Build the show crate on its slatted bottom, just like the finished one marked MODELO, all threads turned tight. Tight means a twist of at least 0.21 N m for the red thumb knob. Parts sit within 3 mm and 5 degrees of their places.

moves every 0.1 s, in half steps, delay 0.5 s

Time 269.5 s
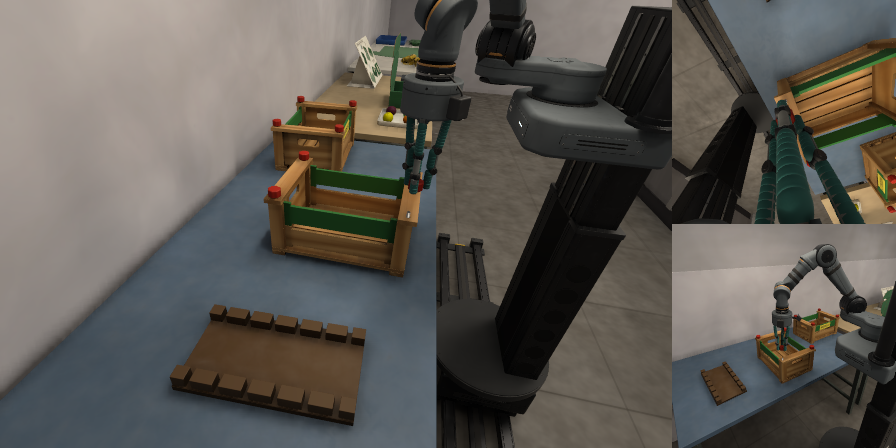C534 R543582410501600499401501488027e571470446

R499524516504500501500
R499536512
R499542506
R500538502
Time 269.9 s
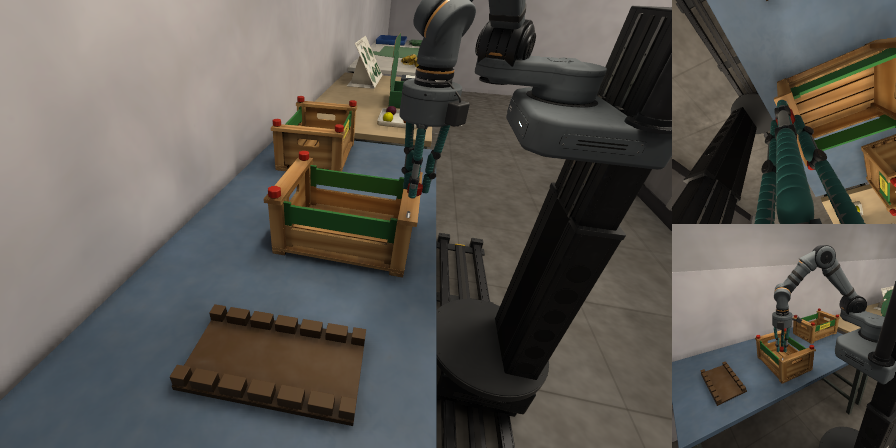C534 R543583411501600499401500489027e570471446

R500530500
R500524500
R500518500500492500500
R500510500500454500500
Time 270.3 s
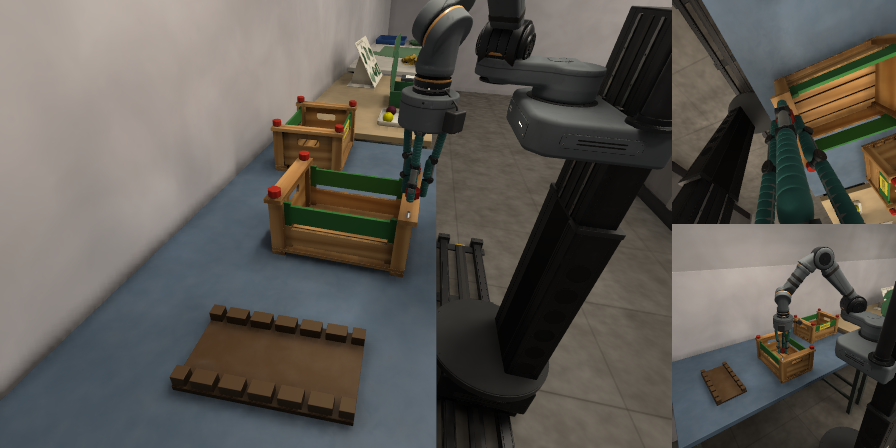C534 R543588413500600500401500489027e569473444

R500510500500412498500
R500510500502394498500
R502510500502398498500
R502510500502436498500
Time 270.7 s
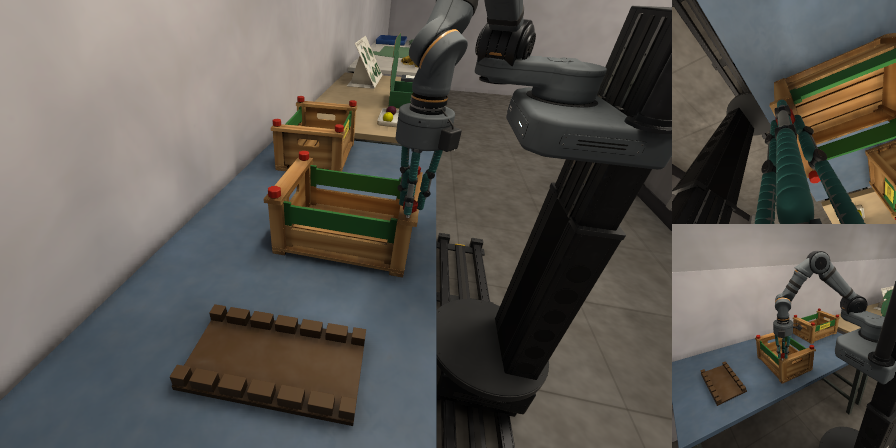C534 R543596413500600501401500489027e566477442

R503504503502478498500
R503498503500496500500
hold
hold
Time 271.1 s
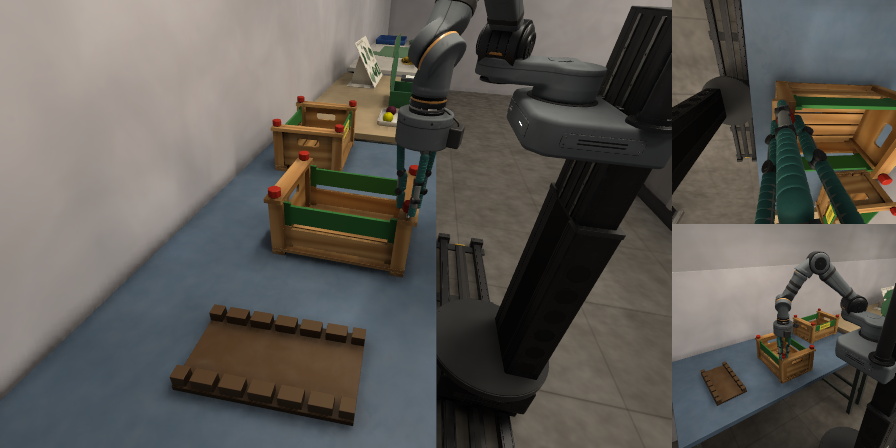C534 R542596413500600500427500432027e566477441

R502504502
R502508502
R502508502
R502506502500508500500
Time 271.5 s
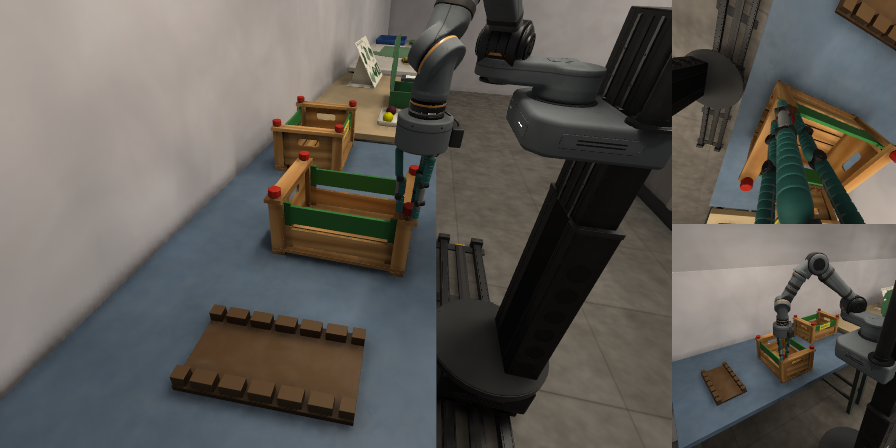C534 R542597413500600501441501419027e566477441

R502502500500544500500
R502502500500582500500
R502502500500598500500
R502502500500604500500
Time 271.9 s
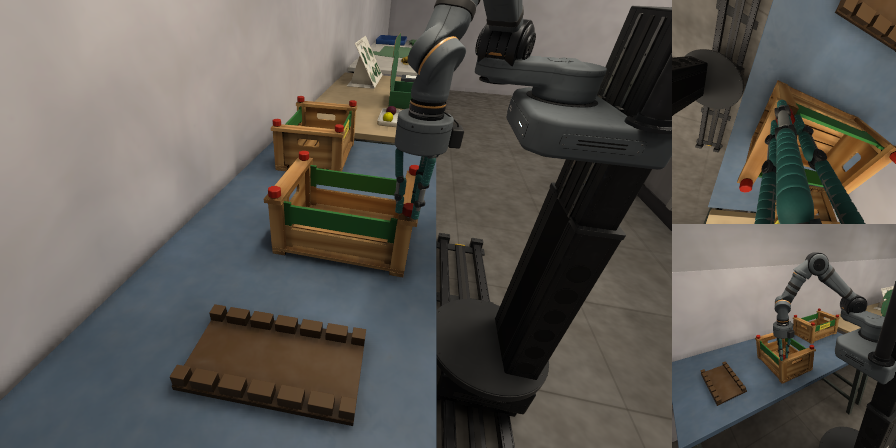C534 R542598413500600501441501419027e565478441

R502502500500604502500
R502502500500604502500e505502503
R502502500500604502500
R502502500500604502500
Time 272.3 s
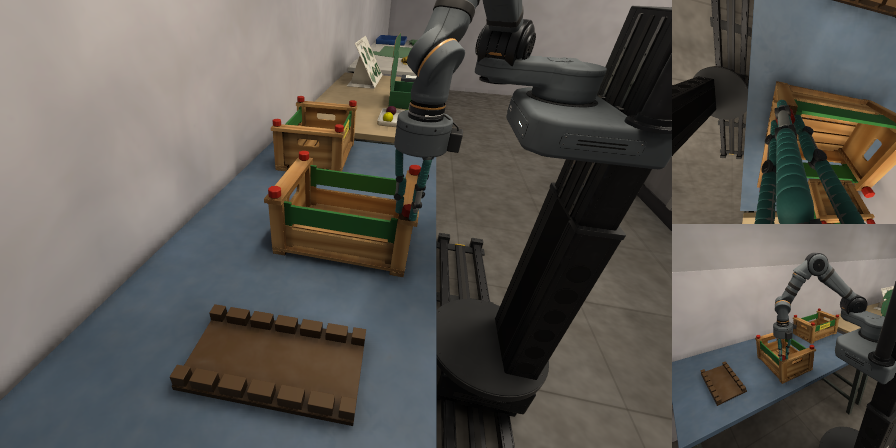C534 R542598413501600500419501442027e565478440

R502502500500604502500
R502502500499604504500
R502502500499604504500
R502502500499604504500
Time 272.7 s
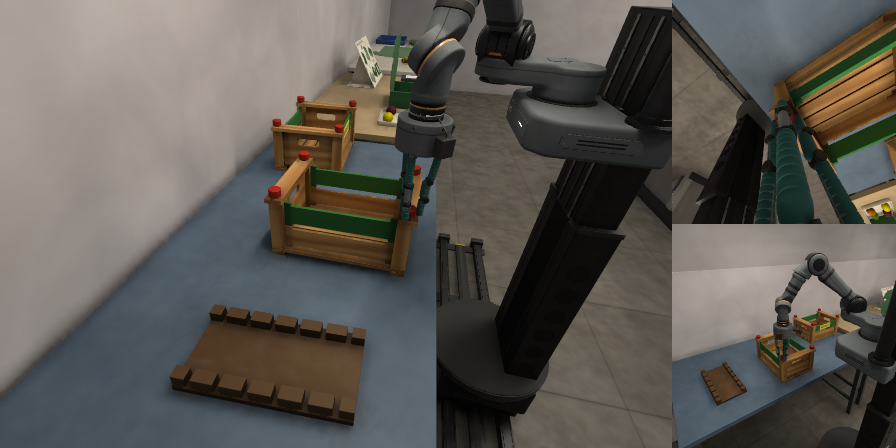C534 R542598413500600500403500525027e565478441

R502502502499604504500
R502502502499604504500
R502502502499604504500
R502502502501604504500e508502502
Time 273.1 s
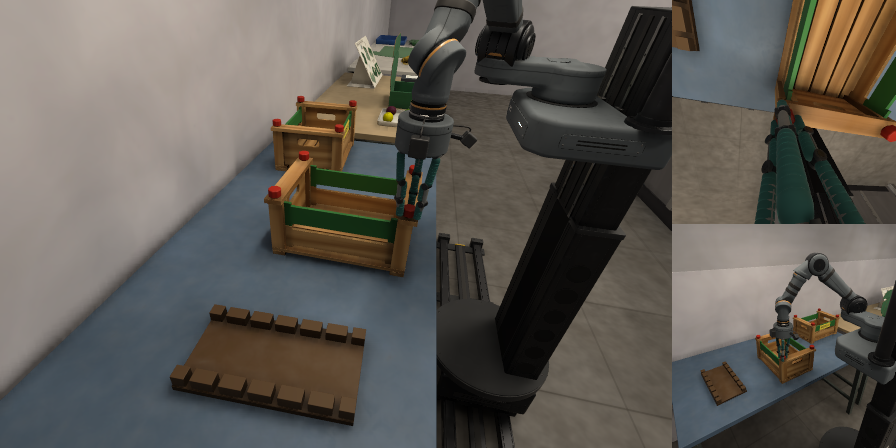C534 R542598413500600500441500581027e566478441

R502502502501604504500
R502502502501604504500
R502502502501604504500
R502502502501604504500
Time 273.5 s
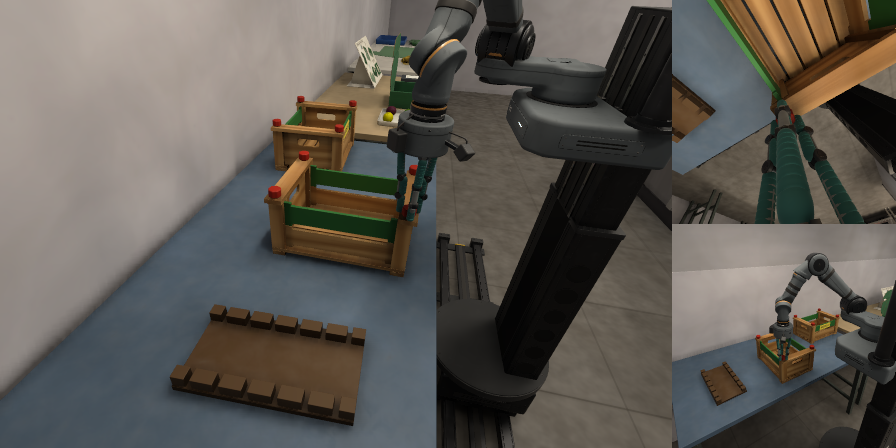C534 R542598413500600501525499597027e566478440

R502500502501604504500
R502500502502604502500
R502500502502604502500
R502500502502596502512
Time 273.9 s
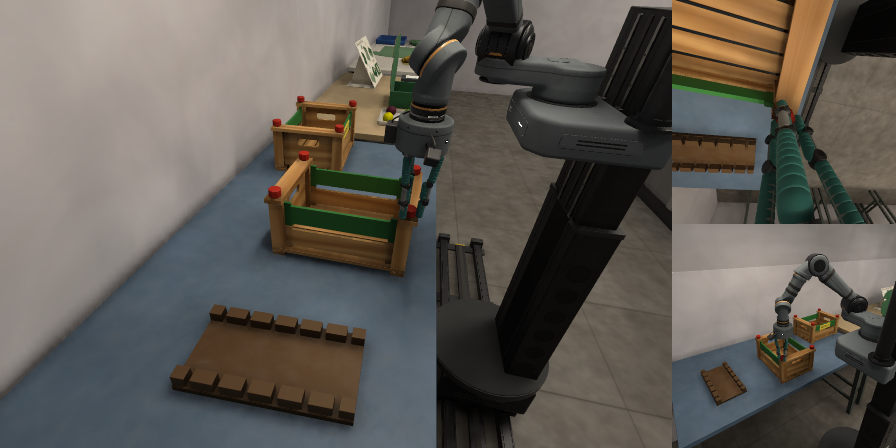C534 R542598413500600501581499559027e566479441

R502500502502560502500
R502500502503522503500
R500500500
R498500498500492500500
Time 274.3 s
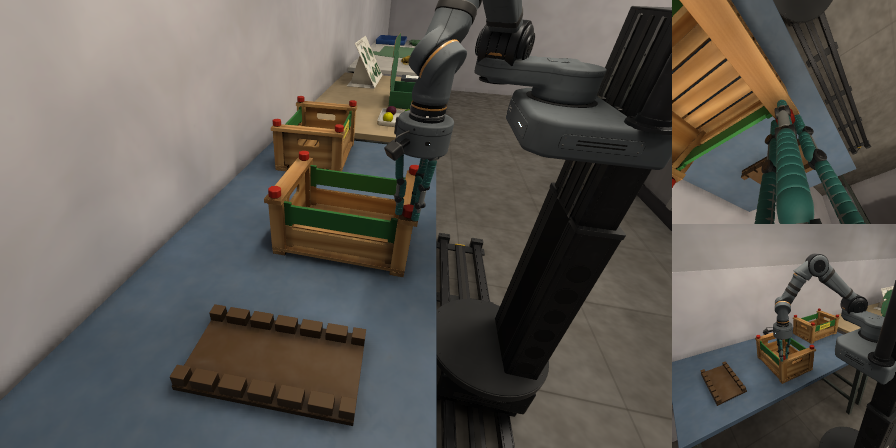C534 R542598413500600502599500485027e566479441

R500500500500454500500
R500500502500414500500
R500500500500394498500
R498500500502390498500
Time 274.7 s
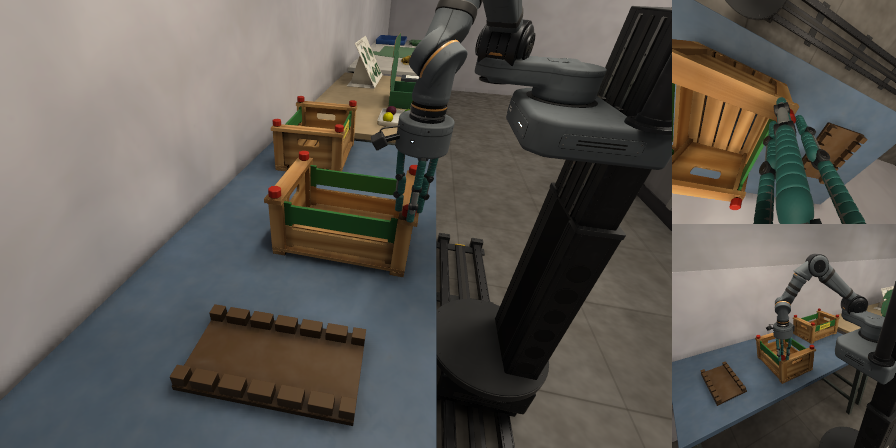C534 R543598413500600503581502442039e566479440

R498500500502390500500
R500500498500390500500
R502500498500392498500
R500500500502392498500
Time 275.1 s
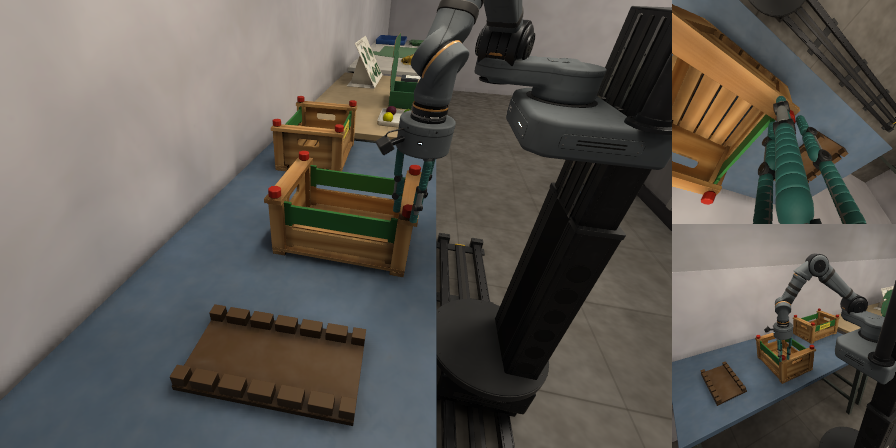C534 R543598413499600502598502483040e566479440

R500500500502392498500
R500500500500390498500
R500500500500392498500
R500500502500392498500e500506510
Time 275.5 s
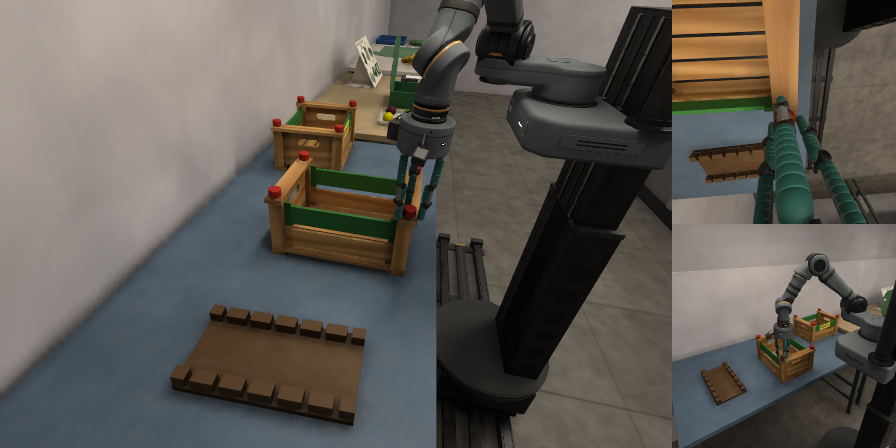C534 R543598413498600502584501554040e566478440

R500500500500390498500
R500500500500392500500
R500500500502392500500
R500500500502392498500
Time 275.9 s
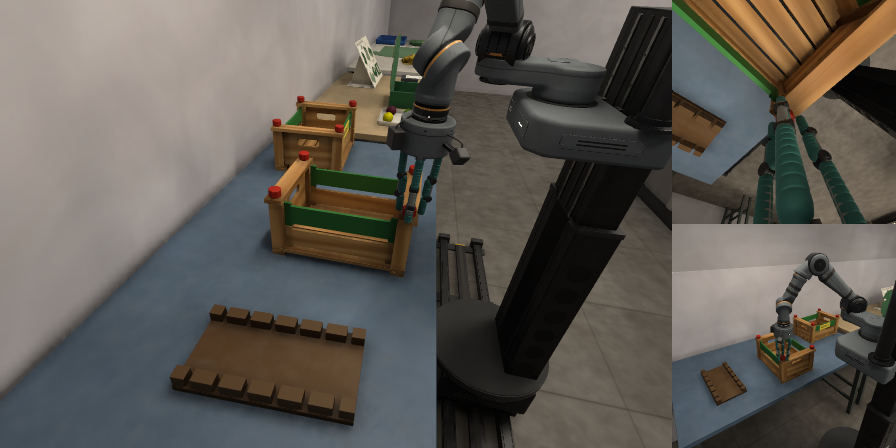C534 R543598413498600501507499600040e566478440

R500500500502390498500
R500500500500390498500
R500500500500392498500
R500500500502392498500
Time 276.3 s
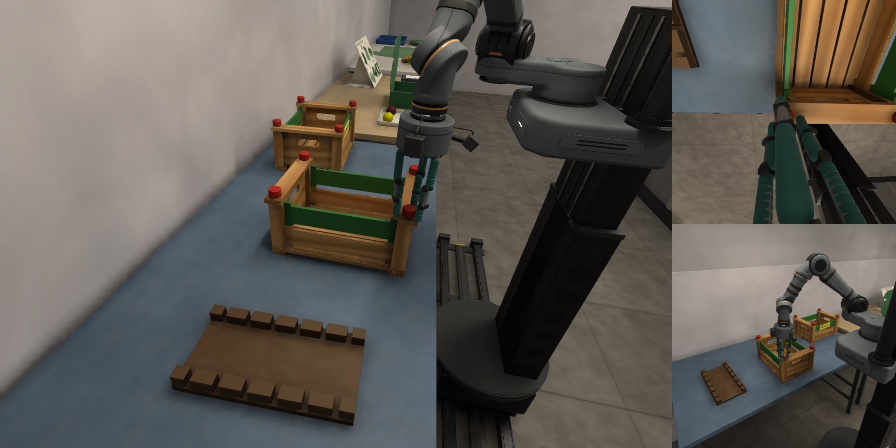C534 R543598413499600500439499579040e566478441

R500500500502390500500
R500500498500390500500
R500500500500392498500
R500500500502392498500
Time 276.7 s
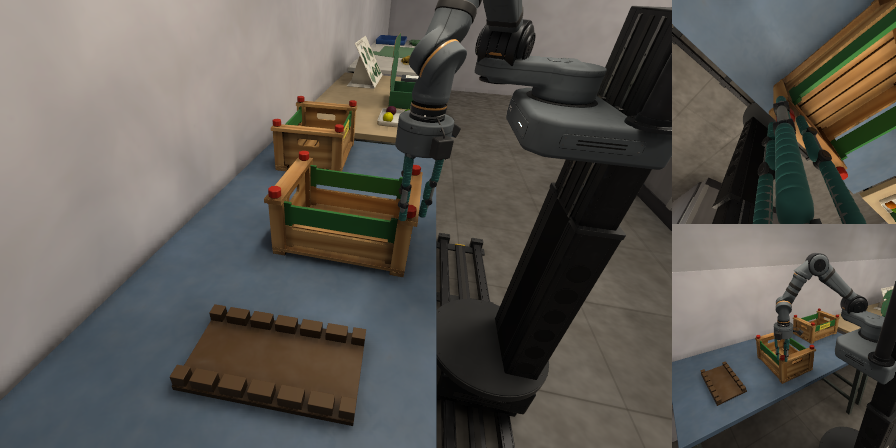C534 R543598413500600500400500507040e566478441

R500500500502390498500
R500500500502390498500
R500500502500392500500
R500500500500400500500
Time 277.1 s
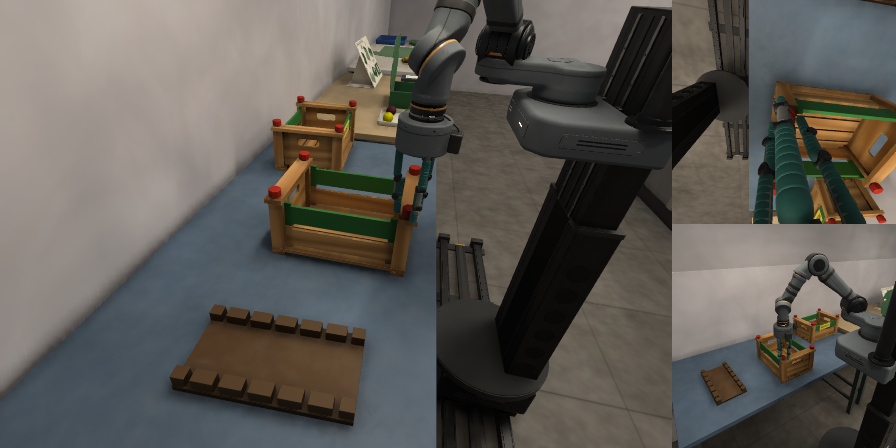C534 R543598413500600501427501431040e565478441

R500500500500436500500
hold
hold
R500500500500502500460
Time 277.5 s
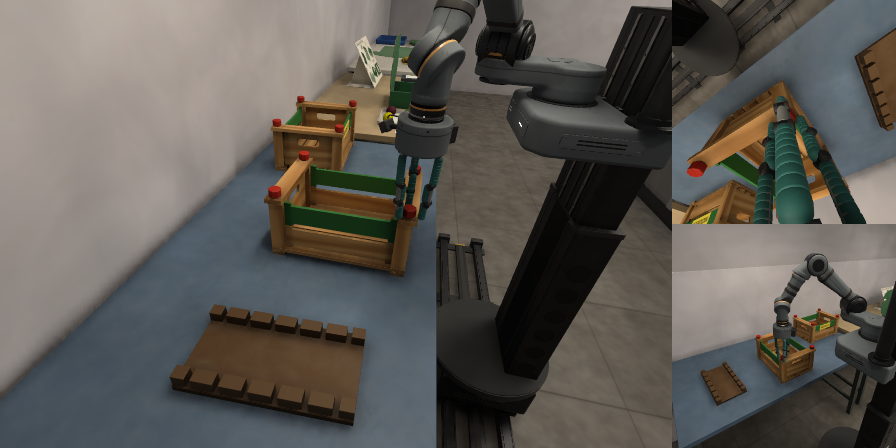C534 R543598413501600503502503400040e565479440

hold
hold
hold
hold
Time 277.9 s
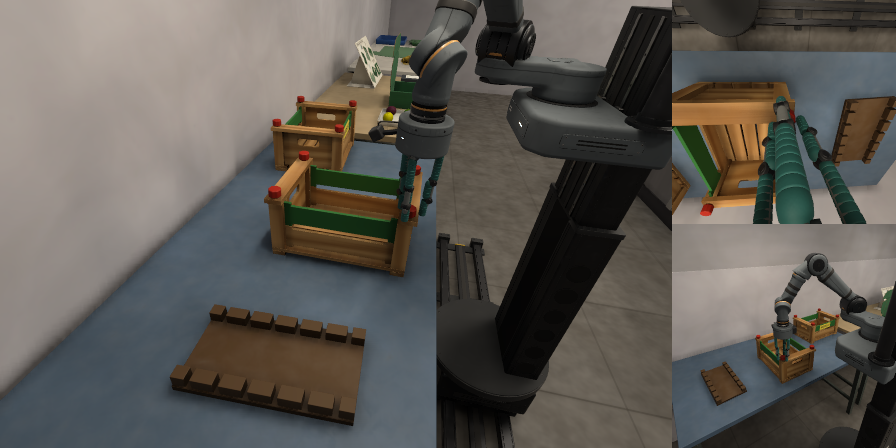C534 R543598413500600502549502413040e565478439

hold
hold
hold
hold
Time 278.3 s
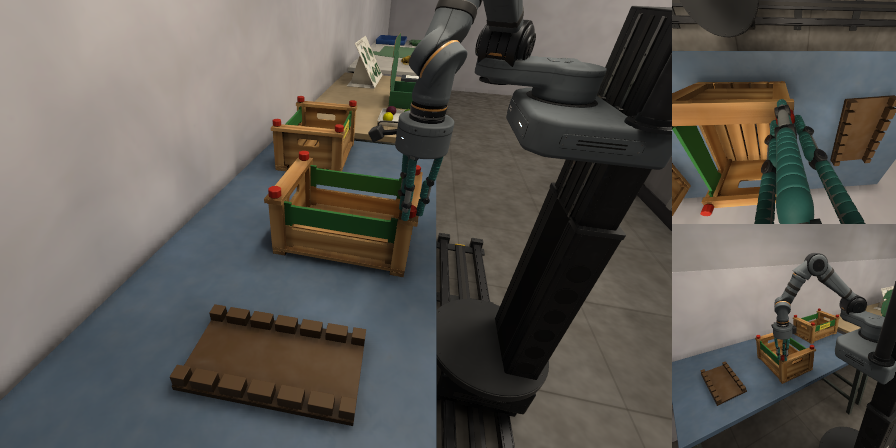C534 R543598413500600502549502413028e565478439

hold
R502500502500546500500
R502500502500592500500
R502500500500608500500
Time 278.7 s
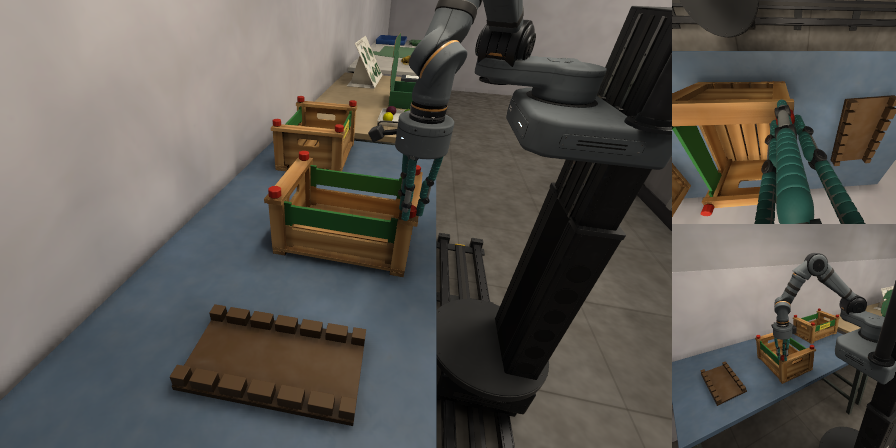C534 R543598413500600502549502413028e565478439

R502500500500610502500
R502500500498610502500
R500500500498610502500e502506511
R500500500500610502500
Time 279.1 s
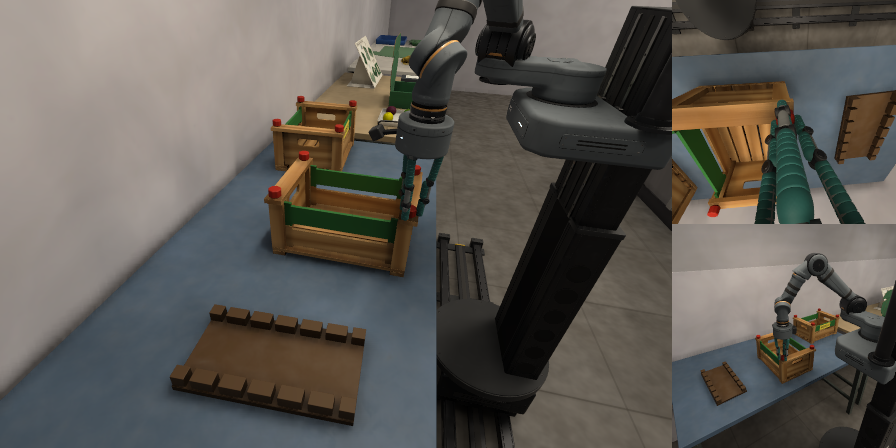C534 R543598413500600502527502404027e565478439

R500500500500610502500
R500500500500610502500
R500500500499610504500
R500500500499610504500
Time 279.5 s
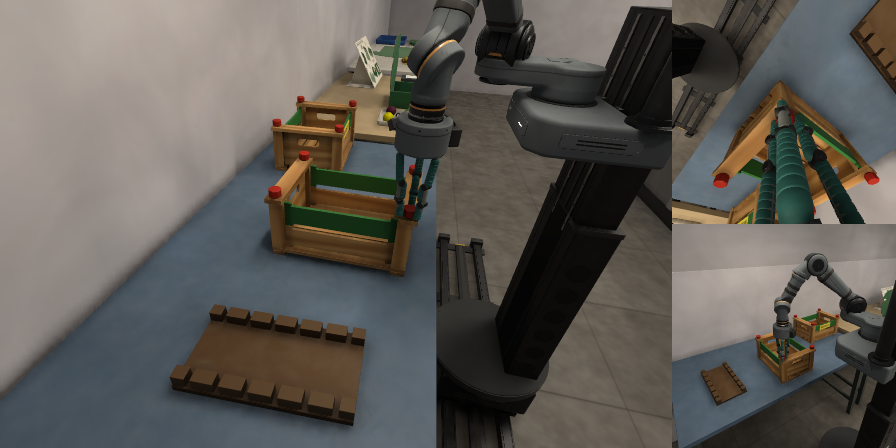C534 R543598413501600501447502415027e565479440

R500500500499610504500
R500500500499608504500
R500500500499608504500
R500500500499608504500
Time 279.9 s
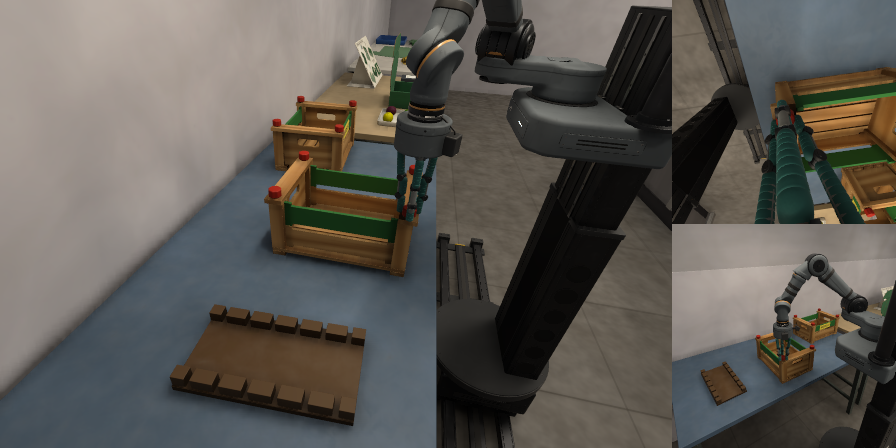C534 R543598413501600501404501473027e565479441

R500500500499608504500
R500500500499610504500
R500500500499610504500
R500500500501608504500
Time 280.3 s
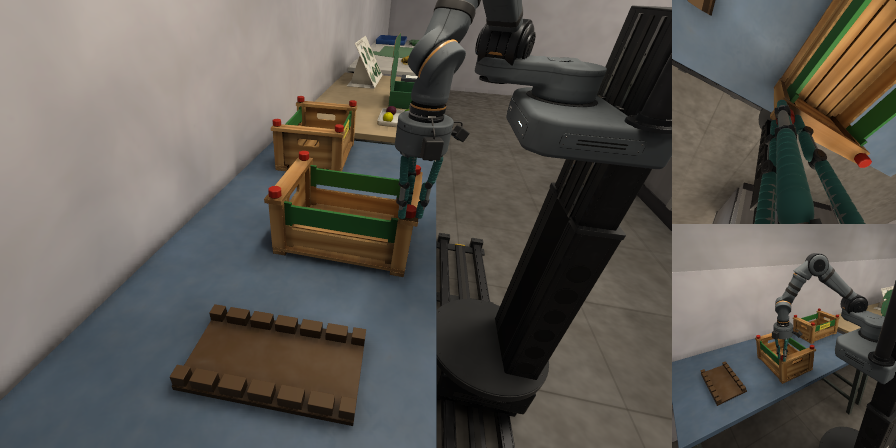C534 R543599413500600500415500553027e565479441

R500500500501608506500
R500500500501608506500
R500500500501608504500
R500500500501610504500
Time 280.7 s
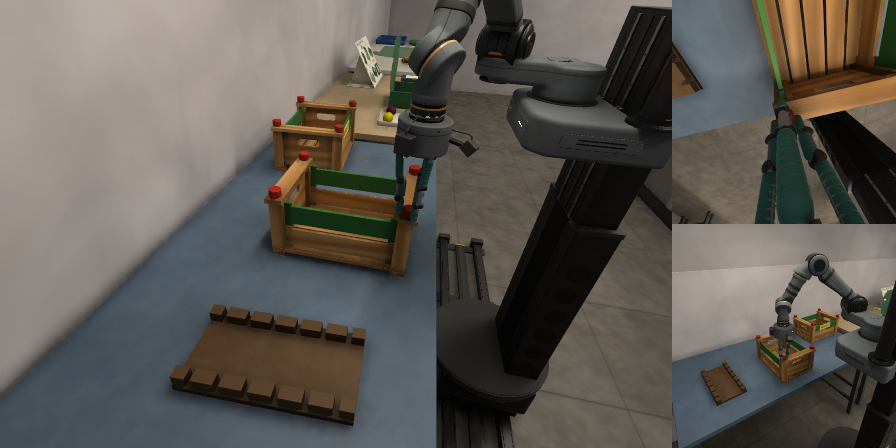C534 R543599413500600501483499598027e566479441

R500500502501610504500
R500500502501610504500
R500500502501610504500
R500500500502608502500e503508503
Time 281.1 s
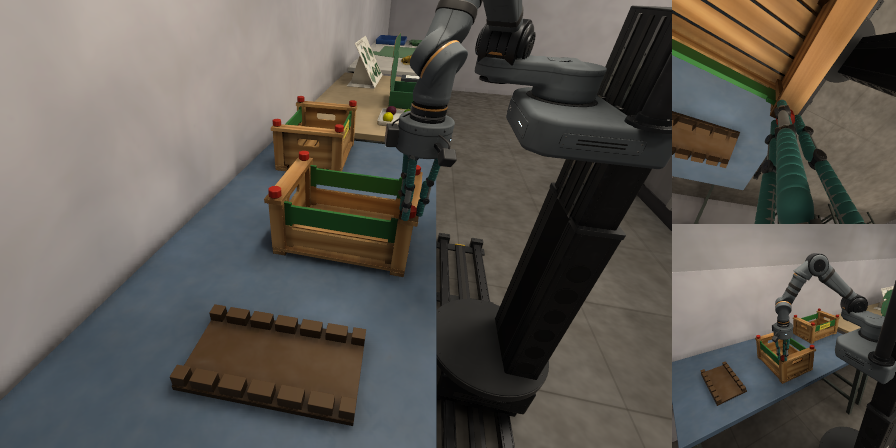C534 R543599413499600501569499573027e566479440

R500500500502602502512
R500500500502564502500
hold
R500500500
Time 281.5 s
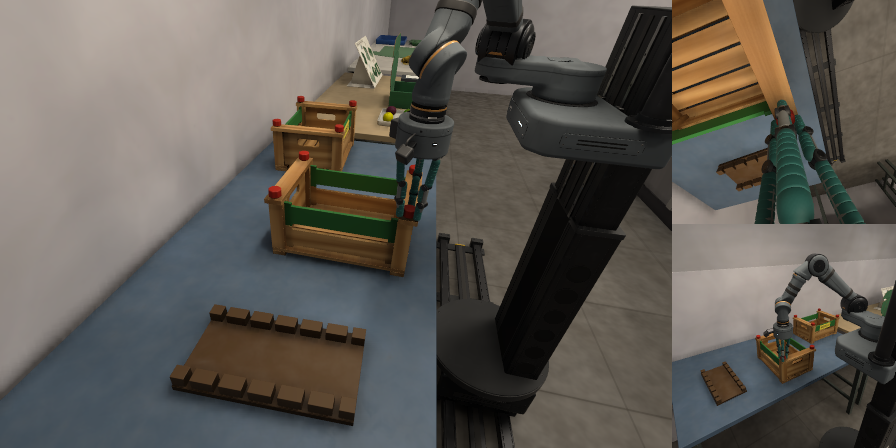C534 R543599413500600502600500508027e566479440

R500500500502492500500
R500500500502454500500
R500500500500412500500
R500500500500394500500
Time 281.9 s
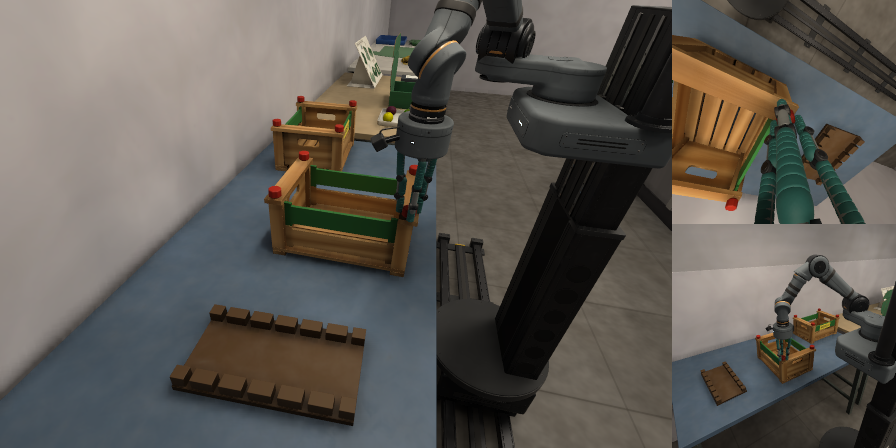C534 R543599413500600502581501442036e566480441

R500500500500392498500
R500500500502390498500
R498500500502390498500
R500500500500392498500
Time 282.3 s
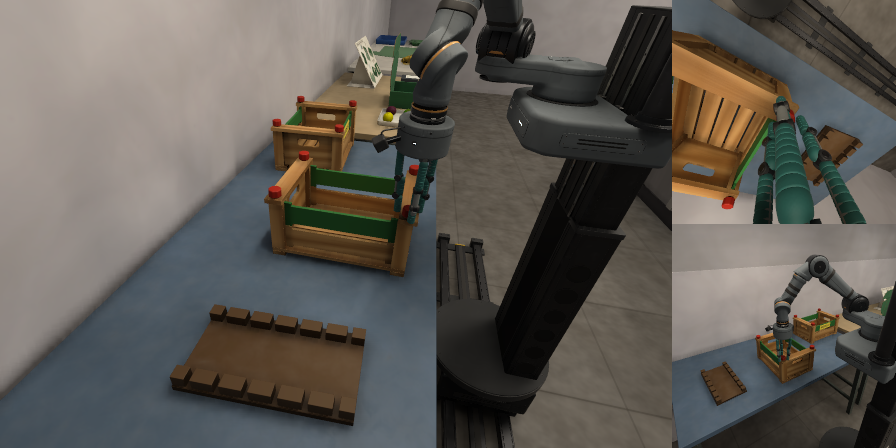C534 R543599413499600503589502455040e566480440

R500500500500392498500
R500500500500390500500
R500500500500390500500
R500500500502392498500
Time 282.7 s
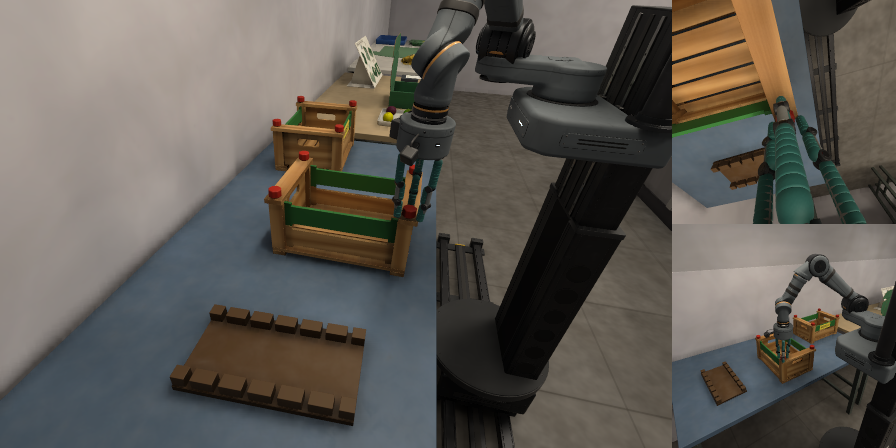C534 R543599413498600503594501535040e566479440

R500500500502392498500
R500500500500392498500
R500500500500390498500
R500500500502392498500
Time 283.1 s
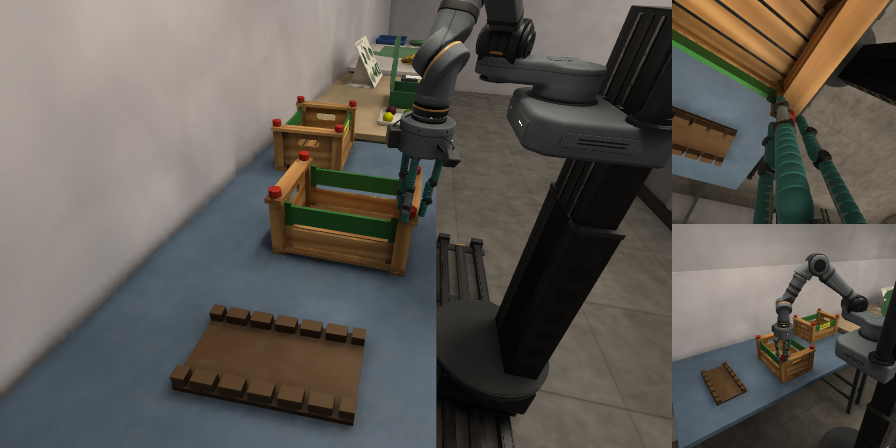C534 R543599413498600501527500596040e566478441

R500500500502392498500
R500500500500390498500
R500500500500390498500
R500500500500392500500
